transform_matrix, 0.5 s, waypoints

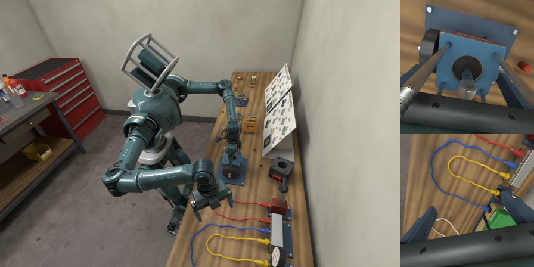R 452 -484 309, 12 -1 -99, 82 57 9, 110. L 448 -23 117, -1 0 -100, 0 100 0, 110. Base. Camera 565 -862 992, -26 73 -63, 96 26 -9
right matrix: -0.566 0.816 0.121 0.452 0.821 0.571 -0.008 -0.484 -0.076 0.095 -0.993 0.309; gripper: 0.110
left matrix: -1.000 0.001 -0.008 0.448 0.001 1.000 0.001 -0.023 0.008 0.001 -1.000 0.117; gripper: 0.110
base: 0.000 0.000 0.000

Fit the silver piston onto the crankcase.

right matrix: -0.566 0.816 0.121 0.452 0.821 0.570 -0.008 -0.484 -0.075 0.095 -0.993 0.309
left matrix: -1.000 -0.017 -0.005 0.447 -0.017 1.000 0.000 -0.020 0.005 0.000 -1.000 0.231
